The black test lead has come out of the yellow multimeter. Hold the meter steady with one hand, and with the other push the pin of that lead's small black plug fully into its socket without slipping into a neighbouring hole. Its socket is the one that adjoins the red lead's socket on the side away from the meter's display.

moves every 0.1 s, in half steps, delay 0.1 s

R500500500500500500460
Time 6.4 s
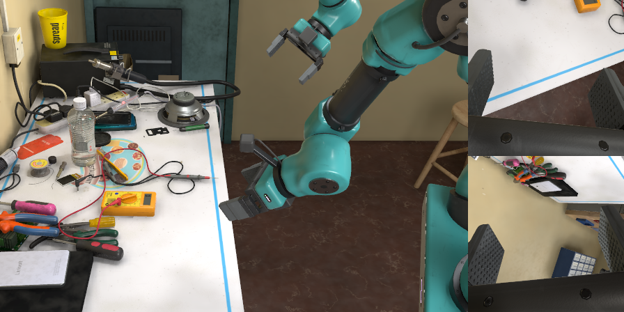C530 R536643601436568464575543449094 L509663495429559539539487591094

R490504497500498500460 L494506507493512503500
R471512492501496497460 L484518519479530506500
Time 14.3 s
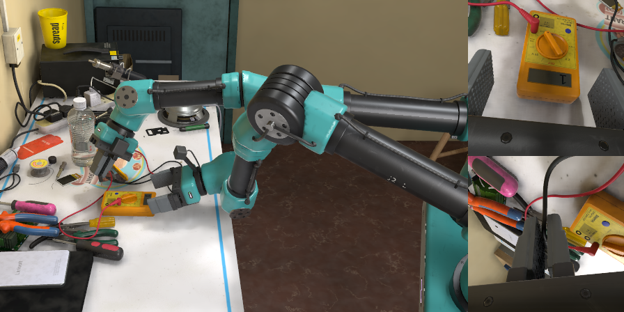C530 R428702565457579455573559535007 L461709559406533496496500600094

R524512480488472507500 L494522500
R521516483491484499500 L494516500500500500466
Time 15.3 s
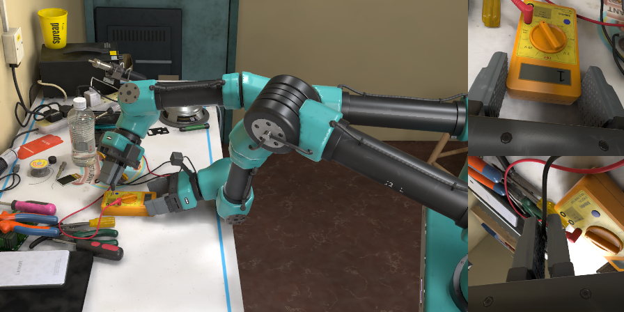C530 R434705560466570438560567543007 L459714560406533497497501600069

R504516488501500502500
R503514490
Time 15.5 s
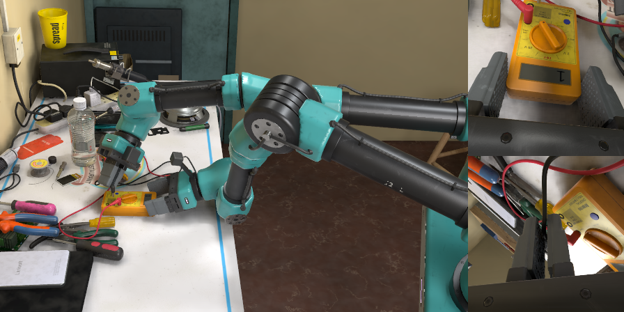C530 R434706559466570438560567544007 L459714560406533497497501600069

R502512493
R502510495
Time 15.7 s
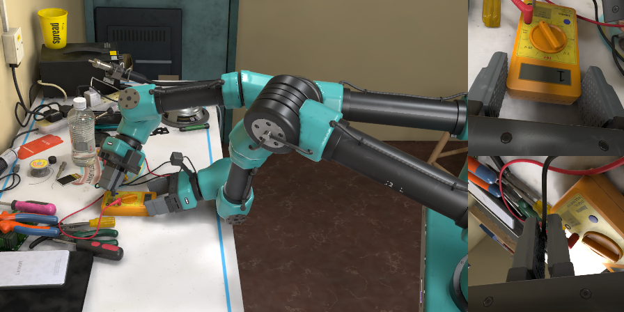C530 R435708558465570438559568544007 L459714560406533497497501600069

hold
R500502500
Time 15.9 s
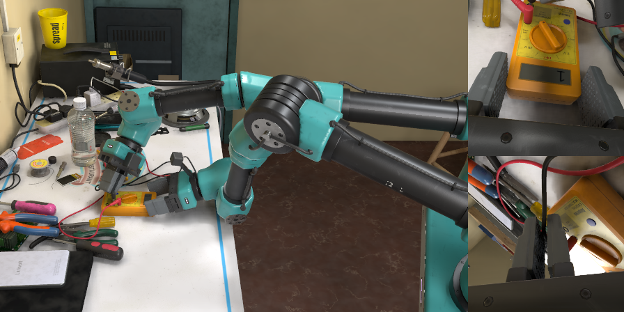C530 R435709557465570438559568544007 L459714560406533497497501600069

hold
hold
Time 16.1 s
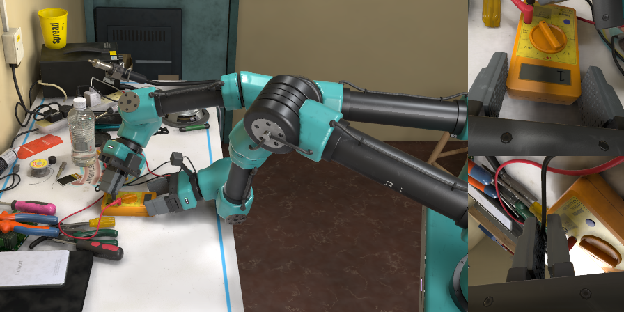C530 R435709557465570438559568544007 L459714560406533497497501600069

R500502500
R499504498
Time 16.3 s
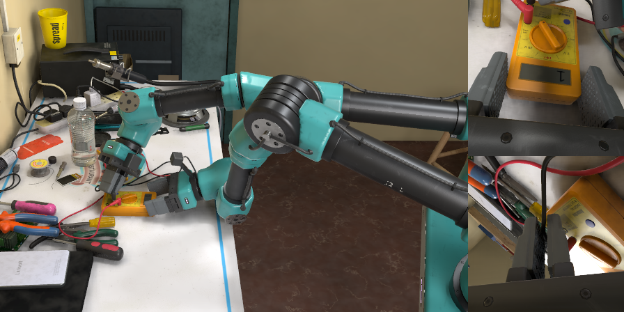C530 R435709557465570438559568544007 L459714560406533497497501600069

R499504498
R497504499
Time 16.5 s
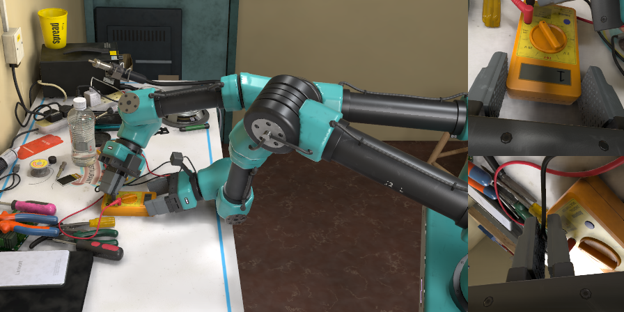C530 R435710557465570438559568544007 L459714560406533497497501600069

R498504501
R498506501
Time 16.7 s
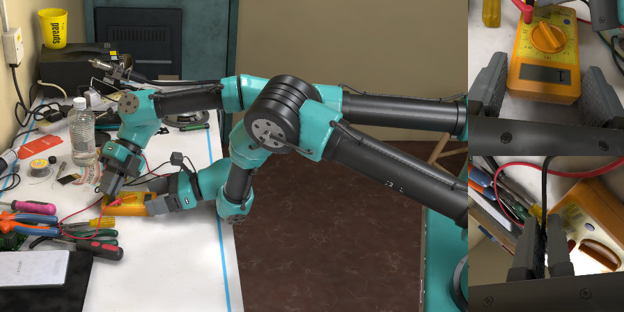C530 R435710557465570438559568544007 L459714560406533497497500600069

hold
R500506500
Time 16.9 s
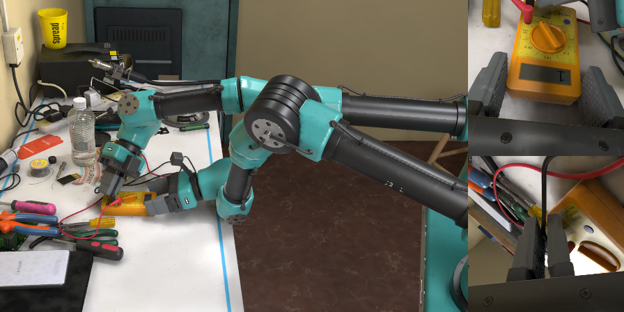C530 R435710557465570438559568544007 L459714560406533497497500600069

hold
hold
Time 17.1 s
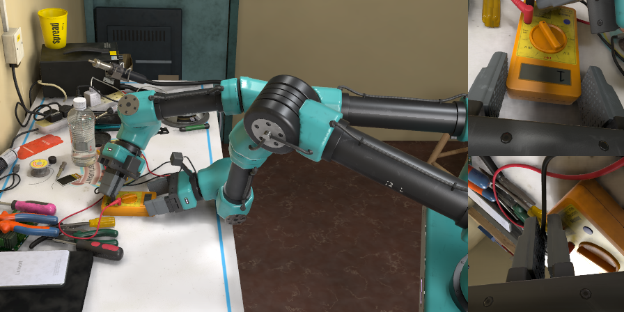C530 R435711557465570438559568543007 L459714560406533497497500600069

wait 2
R502504499
R502506499
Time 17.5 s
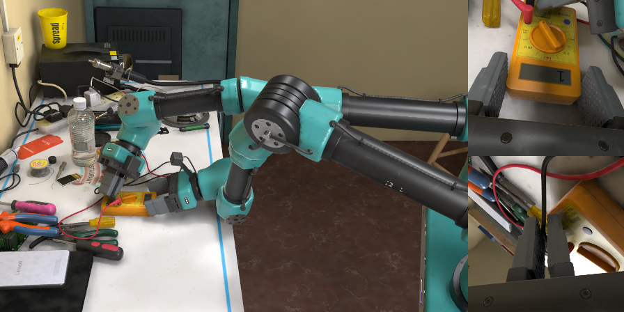C530 R435711557465570438559568543007 L459714560406533497497500600069

R500510500
R500510500
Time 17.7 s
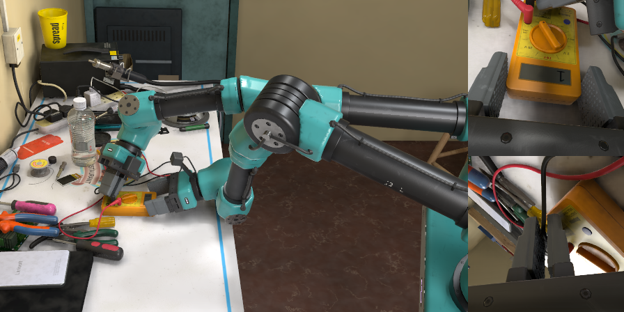C530 R435711557465570438559568543007 L459714560406533497497500600069

R500512500
hold
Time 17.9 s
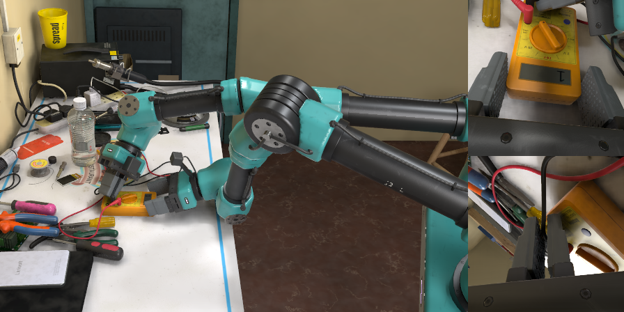C530 R435711557465570438559568543007 L459714560406533497497501600069

hold
R500506500
R500500500502500499510 L500500500
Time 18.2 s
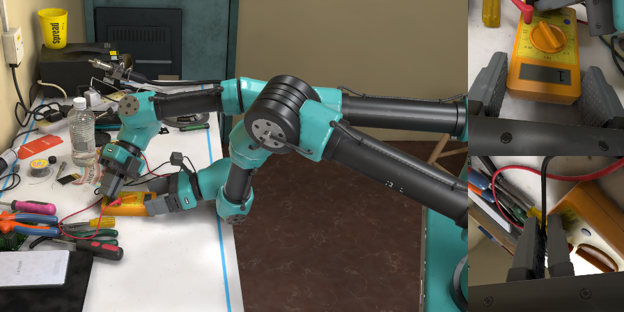C530 R435711557465570438559568543007 L459714560406533497497501600069

R498500501502500499506
hold
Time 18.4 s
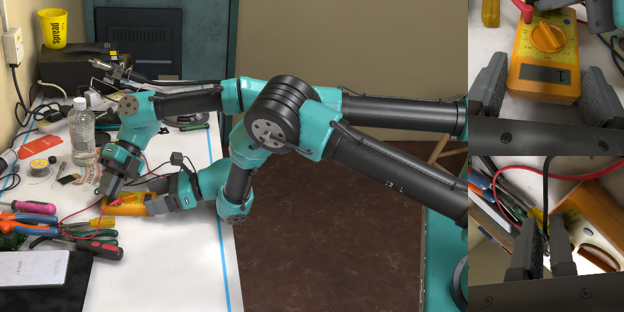C530 R434711557465570438559568544015 L459714561406533497497500600069

hold
hold
